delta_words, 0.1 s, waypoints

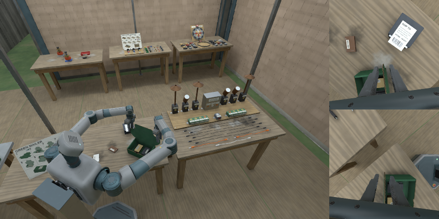R -66 1282 1054, -2 100 -3, -56 -3 -83, 34. L -361 1284 1198, -9 100 0, 44 4 90, 34. Base. Camera 1474, -1 65 76, 100 1 0

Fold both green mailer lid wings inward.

R left 11 away 5 tipaway 0 L right 10 near 6 tipaway 0 B500500500
